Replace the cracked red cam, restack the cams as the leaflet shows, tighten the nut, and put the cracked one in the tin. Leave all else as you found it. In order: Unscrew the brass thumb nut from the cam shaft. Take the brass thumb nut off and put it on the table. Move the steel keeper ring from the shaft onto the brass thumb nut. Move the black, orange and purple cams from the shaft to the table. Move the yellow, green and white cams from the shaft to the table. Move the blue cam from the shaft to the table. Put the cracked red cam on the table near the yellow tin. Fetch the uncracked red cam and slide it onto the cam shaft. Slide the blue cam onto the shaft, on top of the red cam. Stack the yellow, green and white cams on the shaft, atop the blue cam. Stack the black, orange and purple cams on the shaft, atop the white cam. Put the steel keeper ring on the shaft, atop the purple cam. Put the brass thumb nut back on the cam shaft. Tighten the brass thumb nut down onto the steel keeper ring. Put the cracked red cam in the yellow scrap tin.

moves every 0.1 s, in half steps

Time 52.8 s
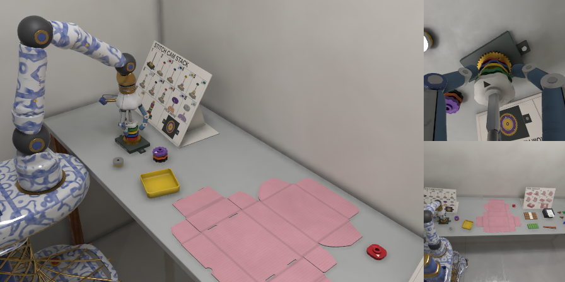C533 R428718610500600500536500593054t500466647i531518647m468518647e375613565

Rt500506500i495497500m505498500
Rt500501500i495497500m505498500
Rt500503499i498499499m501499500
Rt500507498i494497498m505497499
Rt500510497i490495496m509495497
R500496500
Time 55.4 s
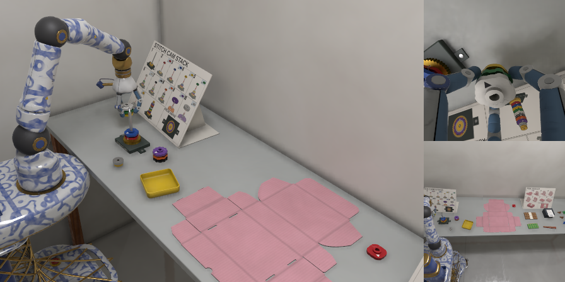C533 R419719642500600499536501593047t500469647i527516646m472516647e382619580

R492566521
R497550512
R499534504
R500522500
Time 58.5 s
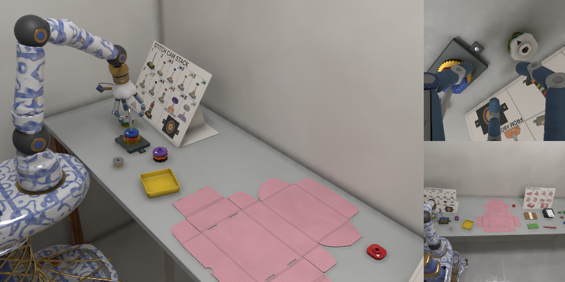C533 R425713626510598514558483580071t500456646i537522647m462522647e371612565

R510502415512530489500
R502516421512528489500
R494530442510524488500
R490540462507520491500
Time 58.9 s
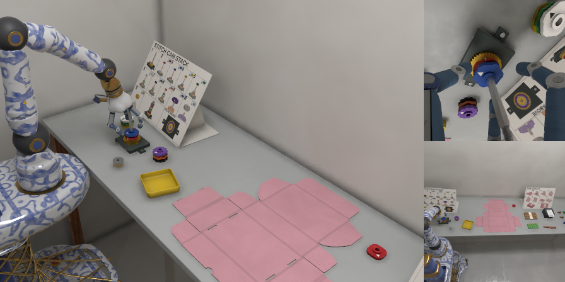C533 R426717610522595521571470563071t500456646i537522647m462522647e360611555

R493540481504510495500
R498532493501504498500
R498518499
hold
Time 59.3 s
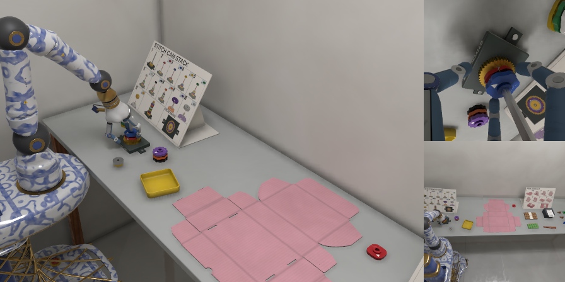C533 R425724608525595521574467559071t500456646i537522647m462522647e361611556

R500500500
hold
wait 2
Rt500506500i495497500m505497500
R500500500500498500500t500511500i491495500m509495500
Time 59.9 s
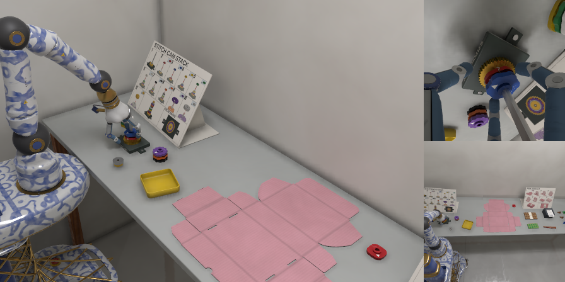C533 R425724608525595521573467559066t500459647i536521647m464521647e361611556

Rt500503499i496498499m504497499
Rt500501500i499499500m501499500
Rt500503500i499500500
Rt500505500i495497499m505497499
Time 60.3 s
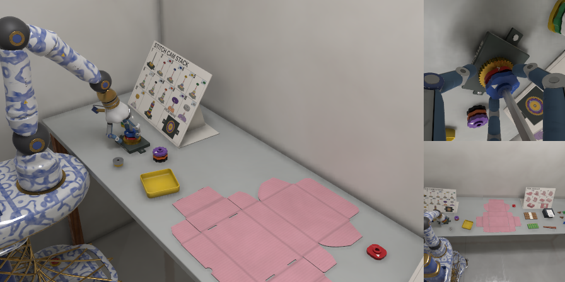C533 R425724607525595521573467560058t500464646i532519647m467519647e362611556

Rt500507499i491495498m509495498
R502500501500502500500
R500500500t500504499m509496498
hold
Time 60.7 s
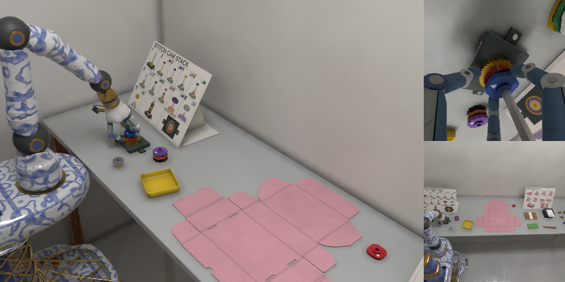C533 R425724608526594521574467559051t500470645i531517646m468517646e362611556

Rt500501500
R500496500
R498478499
R498456499
R499434498
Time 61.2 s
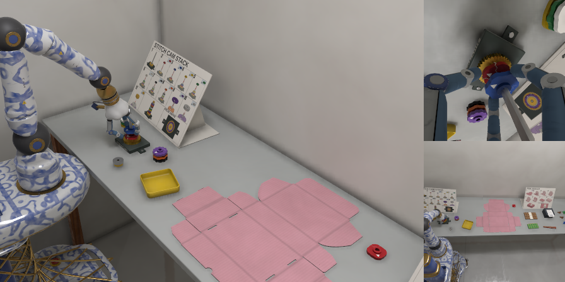C533 R425719608525594521574467559051t500470645i531517646m468517647e358611553

R500418500
R500412500
R500414500
R500430500
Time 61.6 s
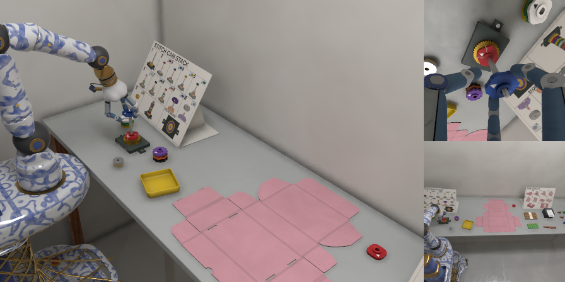C533 R425700608525594521574467559051t500470645i531516646m469516646e350612547

R500450500
R500474500t500497501i497501500m503501500
Ri496502500m504501500
Rt500497501
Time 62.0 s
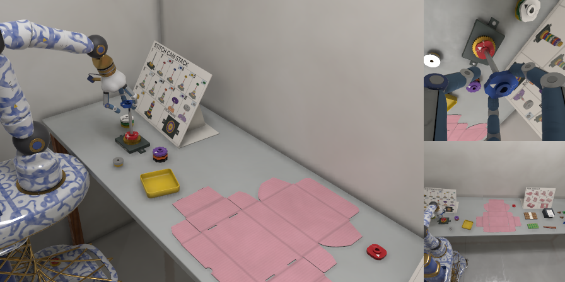C533 R425693608525595521574467559053t500468646i532516647m468516647e348612545

Ri495501500m505501500
Ri494500500m506500500
hold
Ri493499499m507499499
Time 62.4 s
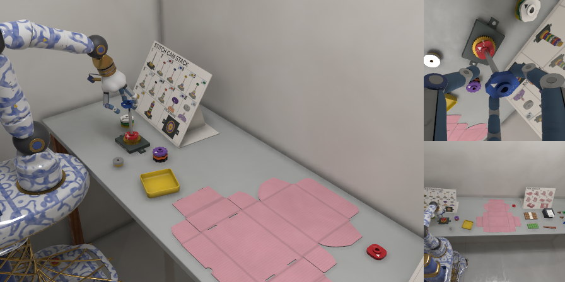C533 R425693608525595521574467559054t500467646i532518647m468518648e348612546

R502502501m508499498
Ri492498498
R500500500m509499498
Ri491498498m509499498
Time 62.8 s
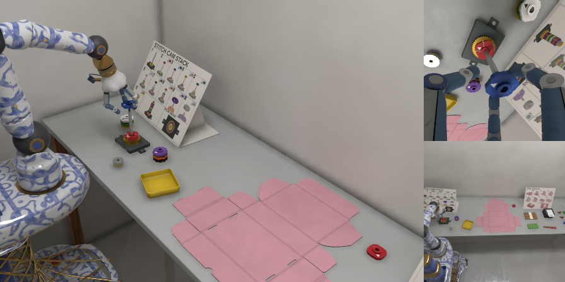C533 R425694608525595521574467559053t500467646i531517647m469517647e348612546

Rm509498498
Ri490498498m510498498
R483496501498500501500i490498497m510498497
R460494503495500505500i489498497
R437506511493500509500m511498497
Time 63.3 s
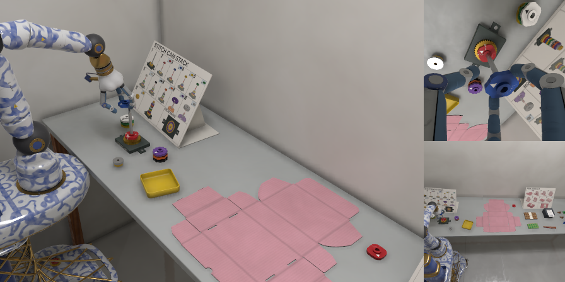C533 R422693608524595519574469560053t500467646i531517647m469517647e346613545

R419526521490500512500i488498497
R418546526489500516500m512498497
R427562529489500516500
R441576533489500516500i487498497
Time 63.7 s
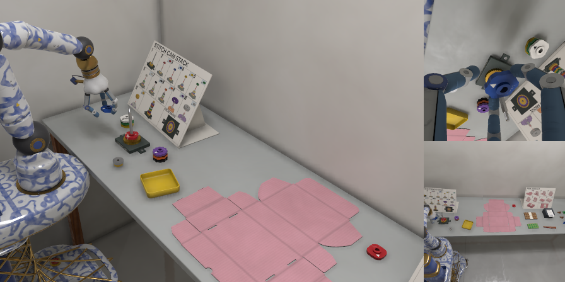C533 R403703613515598511577482562053t500467647i531517647m469517647e347612546

R449586533489500516500m513498497
R460590530489498516500
R469590529492498514500i486498496m514498496
R481576522492500512500
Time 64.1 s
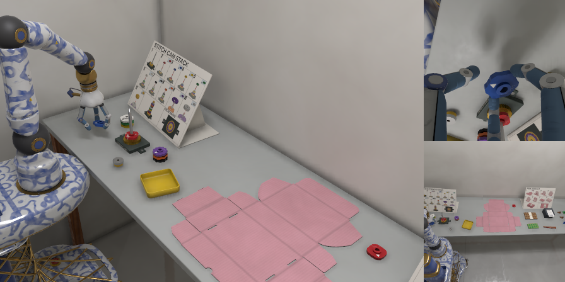C533 R394722619504600502578495563052t500467647i531517647m469517647e361611560

R490556512495500509500
R496536505i485498496m515498496
R500524500
R501514498
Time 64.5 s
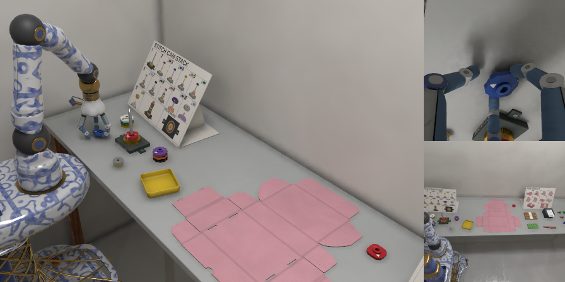C533 R392732621500600500578500563052t500467647i530517647m469517647e369613567

Ri484498496m516498496
R500500500
hold
Rt500497500i485499496m515499496
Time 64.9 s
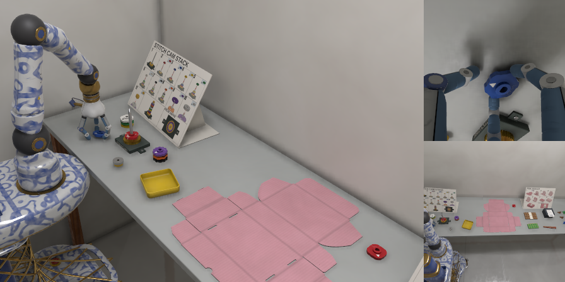C533 R392733621500600500578500563052t500467647i530517647m469517647e369613567

Rt500492500i491503497m510502497
Rt500489500i495505497m506504497
Rt500492500i496505498m504505498
Ri497504498m503504498
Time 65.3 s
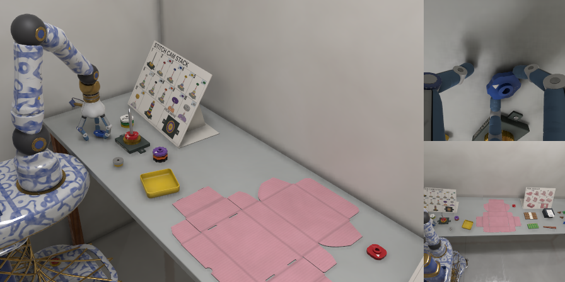C533 R392733621500600500578500563063t500457647i532521646m469521646e369613567

Ri498502499m502502499
Rm501501499
Ri499501500m500501500
Ri500501500m499501500
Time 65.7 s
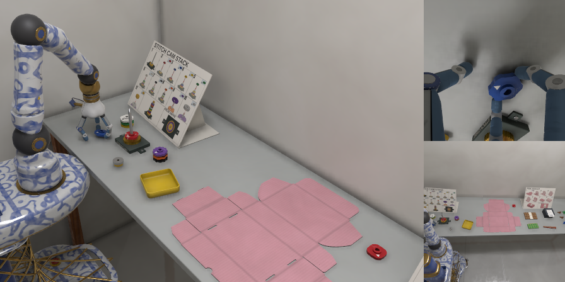C533 R392733621500600500578500563066t500456647i532524645m468523645e369613567

Ri501501500
Ri502500501m498500501
Ri502500501m498499501
Ri504498501m496498501
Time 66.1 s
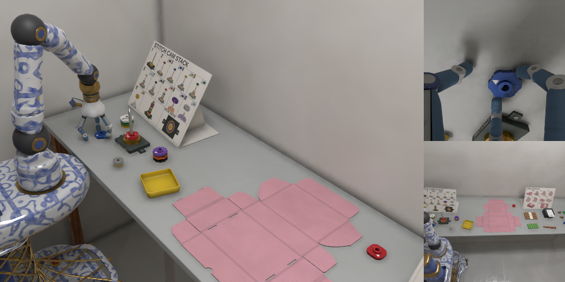C533 R392733621500600500578500563069t500456647i534524646m466524646e369613567

R500496500i504498501m496498501
R500484500
R502474499i502499500
R510472493503498497500
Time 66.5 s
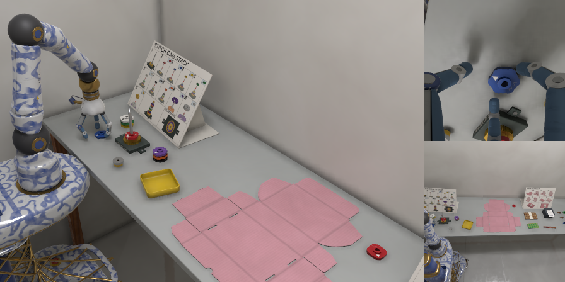C533 R392729621500600500578500563071t500456647i538522647m462522647e367612565

R522472481504500493500
R542470468510500488500
R561472461513500485500
R575478457513500483500
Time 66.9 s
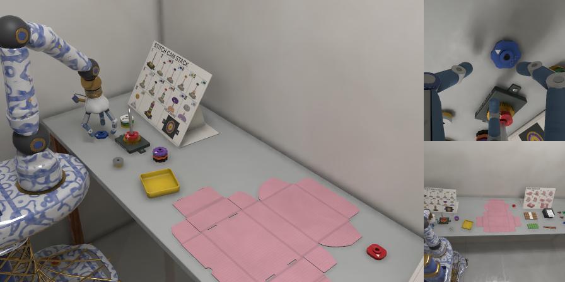C533 R402723615508599508577489563071t500456647i538522647m462522647e360611557

R584484461514500481500
R586496468514502481500
R577508476512502480500
R558514487508500486500
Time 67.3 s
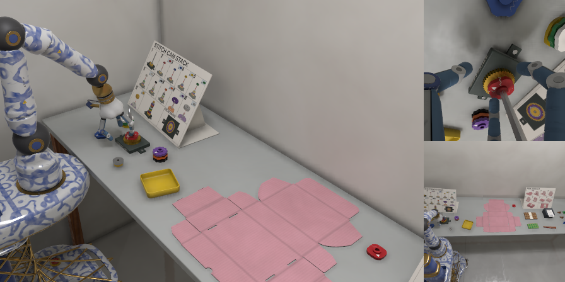C533 R420722608521596518575472560071t500456647i538522647m462522647e359611555

R535516493505500491500
R517522499504500495500
R504526499
R502516501
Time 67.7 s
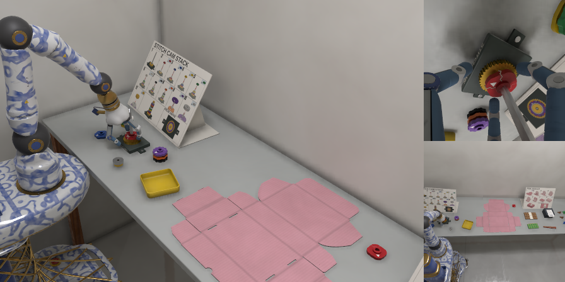C533 R425726608525595521573467560071t500456647i538522647m462522647e363611557

hold
hold
Rt500503500i497498500m503498500
R500500500t500509500i492496500m508496500
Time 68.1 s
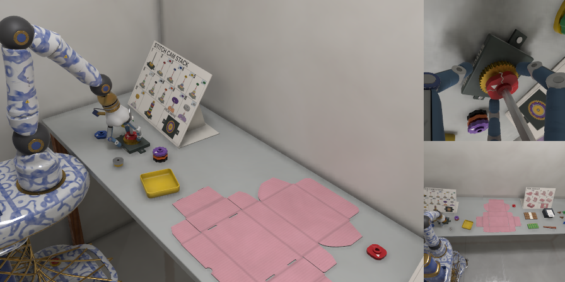C533 R425727608525594521573467559069t500458647i537521647m463521647e364611558

Rt500502500i498499500m503499500
Rt500505499i493496499m507496498
Rt500505499i494496499m506496498
Rt500507499i493496498m507496498
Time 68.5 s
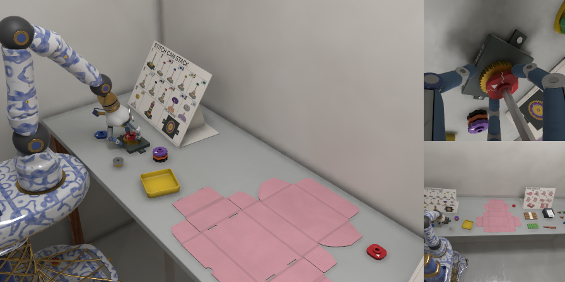C533 R425727608525594521573467559057t500463646i532518646m468518646e364611558

Ri494496498m507496498
Rm507496499
Ri494497499
Rm507497499
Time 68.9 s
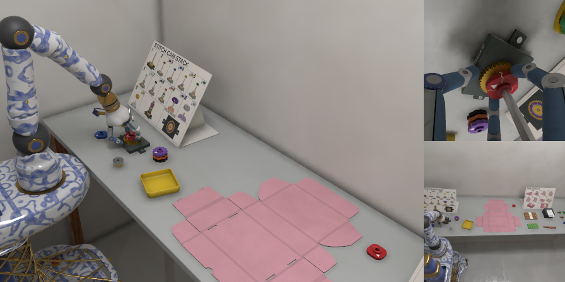C533 R425727608525594521573467559054t500467646i531517646m468518646e364611558

hold
R500498500m507497498
R500484500
R500466500
R500446500
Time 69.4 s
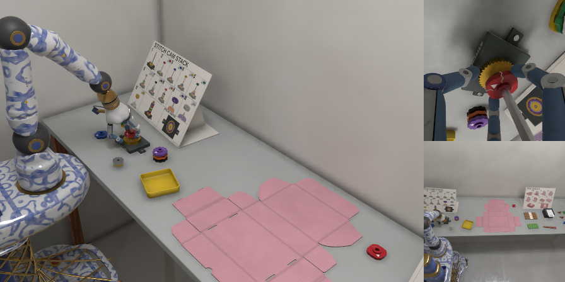C533 R425723608526594521573467559054t500467646i531517646m468517646e361611556

R500430500
R498424499
R498424499
R500424500
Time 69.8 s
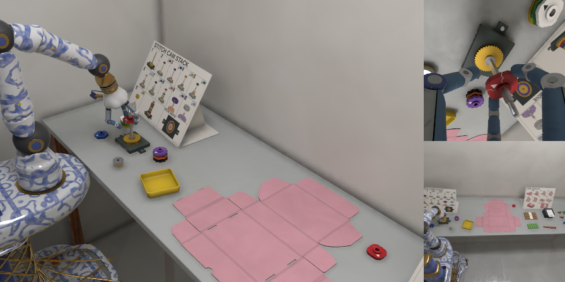C533 R425707608525594521573467560053t500468646i531517646m468517646e352611550

R500428500
R500442500
R500462500
R500482500
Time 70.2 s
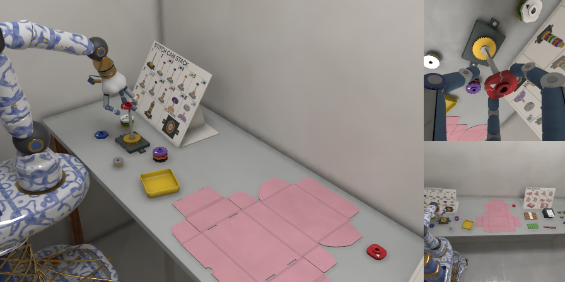C533 R425694608525595521573467560052t500468646i532516646m469516646e347612547

hold
hold
R515492490498500501500
R534486476497500503500
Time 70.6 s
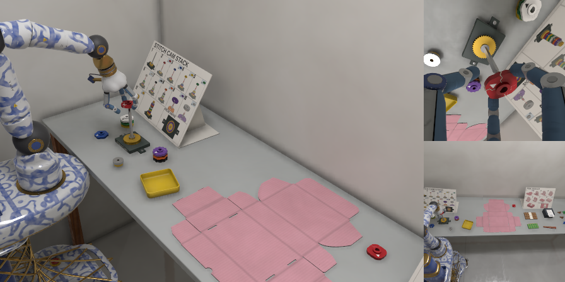C533 R425693607525595520573468560052t500468646i532516646m469516646e348612547

R554494463496500507500
R569504453494500507500
R578520452491500508500
R580530452491502508500
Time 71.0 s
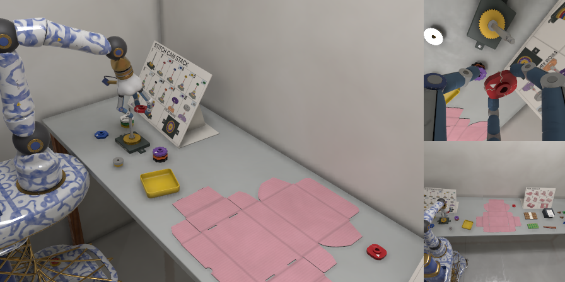C533 R440694597519597516575475561052t500468646i532516646m469516646e359611552

R577540455491502508500
R575544457492500506500
R575550457494500507500
R572554458493500509500
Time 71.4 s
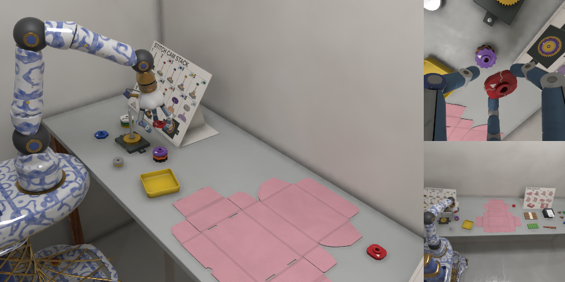C533 R457704587512599511577484562052t500468646i532516646m469516646e377613560

R572556460491500508500
R571558464492500506500
R569560463492500506500
R566562465492502506500
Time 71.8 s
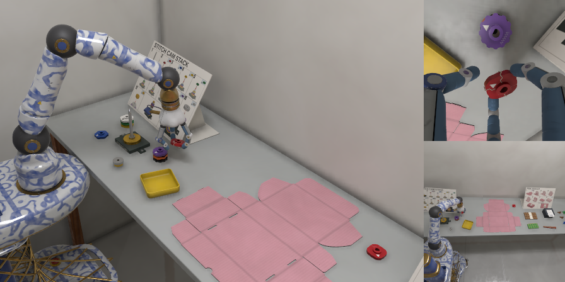C533 R473717579505600505577493563052t500468646i532516646m469516646e397620565

R559560469494502507500
R551556473495500505500
R536542483495500503500
R519528493
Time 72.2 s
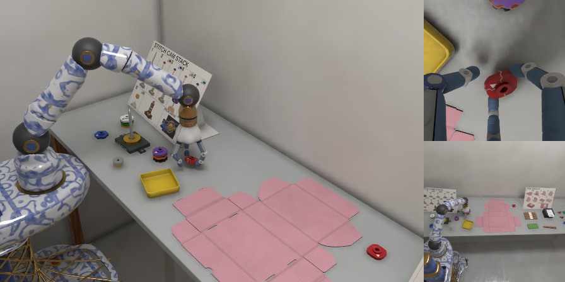C533 R484729573499600500578500563052t500468646i532516646m469516646e411630567

R507520498
R502518499
R500510500
hold
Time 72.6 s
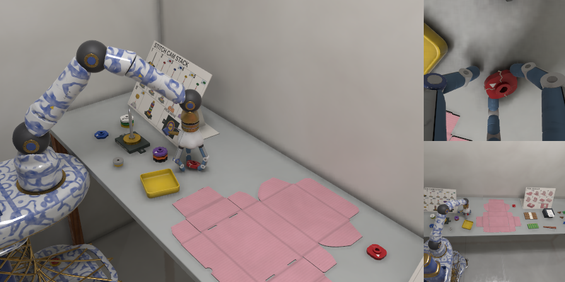C533 R485733572500600500578500563052t500468646i532516646m469516646e413632567

hold
hold
hold
R500500500500498500500t500498500i497501499m503500499
Rt500492501i502504500m497504500
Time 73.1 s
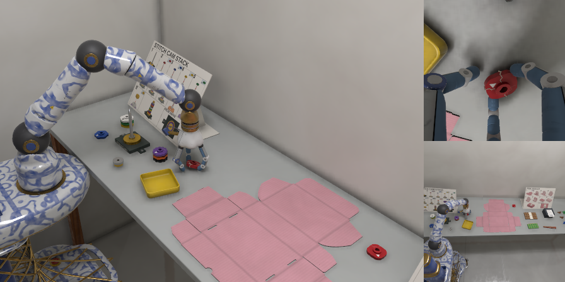C533 R485733572500600500577500563053t500467646i532516646m469516646e413632567

Rt500489501i506506500m494506501
Ri506505501m493506501
hold
Rt500498500m498501500
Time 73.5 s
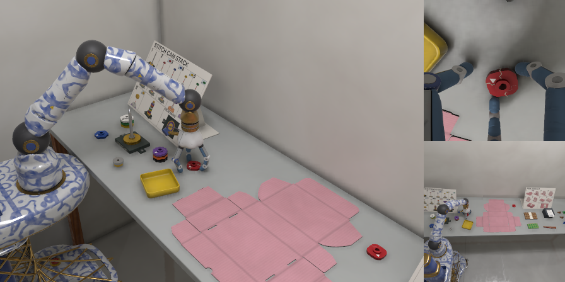C533 R485733572500600500577500563069t500457647i537521647m463521647e413632567

Ri501501500
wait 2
R500482500t500501500i498499499m501499500
R498462501500496500500t500505499i493496498m506496499
R491450508500484500500t500502500i498499500m502499500
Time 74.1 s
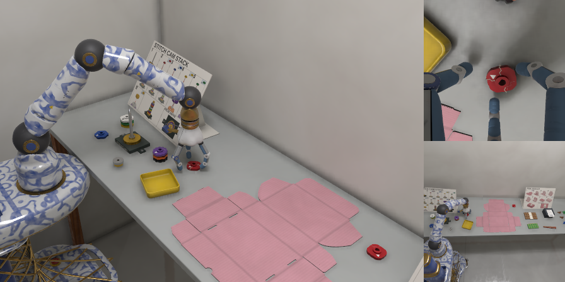C533 R485729572500600500577500564068t500457646i536521646m463521647e411630567

R484446514500474500500t500502500i497498500m503498500
R477446521500470500500i501500501m500500501
R471448527499468502500
R468452532499468502500
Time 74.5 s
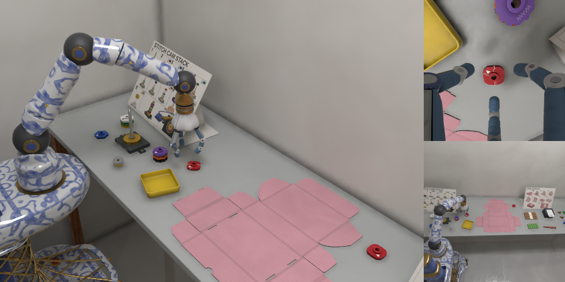C533 R480717577500600500560500580064t500459646i535520647m465520647e404625566

R466454532499468502500
R466456532499468502500
R464458531500468500500
R463460535500468500500
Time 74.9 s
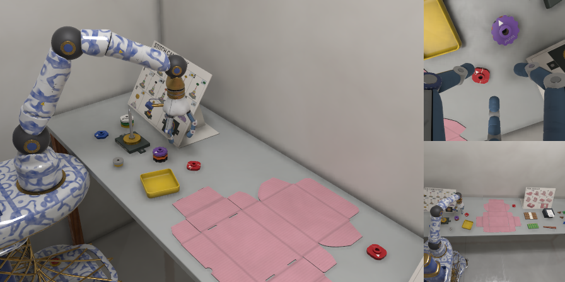C533 R472707584501600500539500592065t500459646i535520647m465520647e396620565

R463460535499470502500
R471466529501476502500
R477476521501476502500
R488488511500460500500
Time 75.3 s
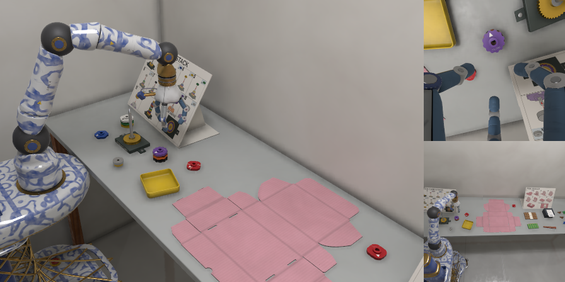C533 R465699590500600500519500598065t500459646i535520647m465520647e390618565

R497496503500448500500
R500498500499464502500
R500500500
hold
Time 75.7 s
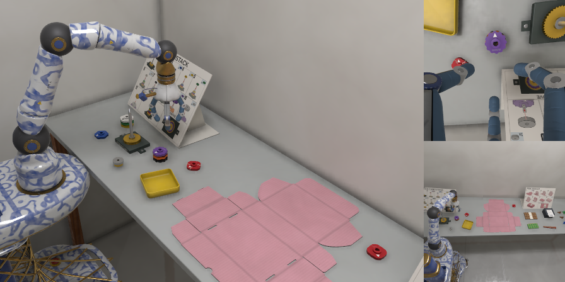C533 R465699591500600500493500600065t500459646i535520647m465520647e390618565

hold
hold
B500498500
B500494500
B500490500
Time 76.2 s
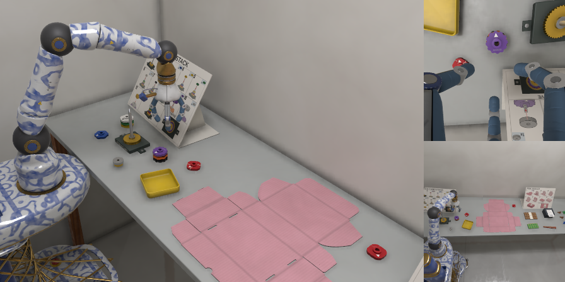C533 R465699590500600500493500600065t500459646i535520647m465520647e391618564

B500486500
B500481500
B500477500
B500473499
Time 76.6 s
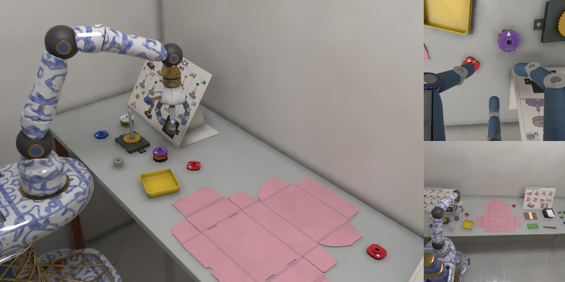C533 R471699583500600500493500600065t500459646i535520647m465520647e396618557

B500470499
B500466500
B500462500
B500460500
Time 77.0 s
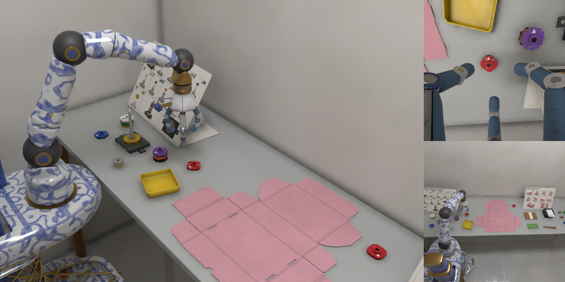C533 R480699572500600500493500600065t500459646i535520647m465520647e405618546

B500456500
B500453499
B500450499
B500448500
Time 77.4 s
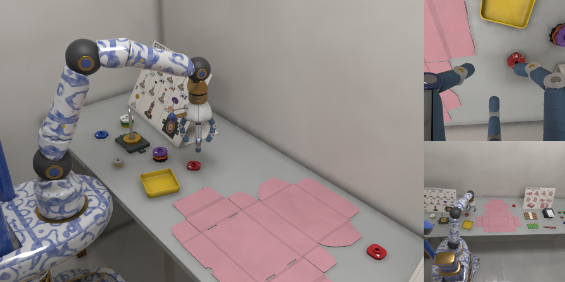C533 R493699555500600500494500600065t500459646i535520647m465520647e419618529

B500446500
B500444499
B500443499
B500441500
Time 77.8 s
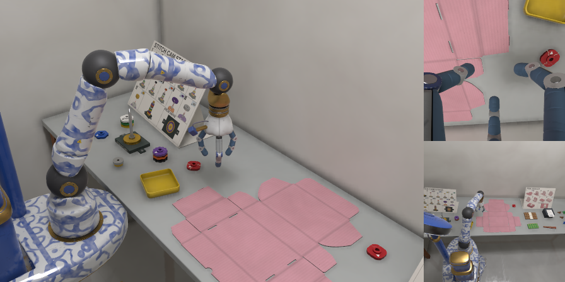C533 R509699536500600500494500600065t500459646i535520647m465520647e434618510

B500440500
B500439499
B500439499
B500438500
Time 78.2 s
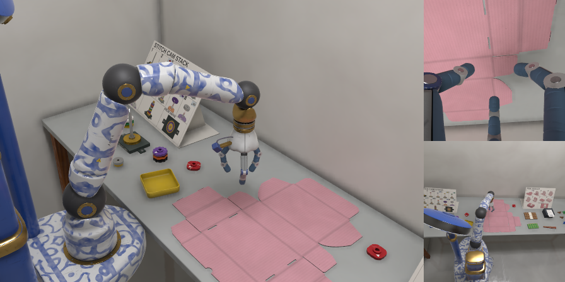C533 R526699514500600500494500600065t500459646i535520647m465520647e451618489

B500438500
B500439499
B500441499
B500440500
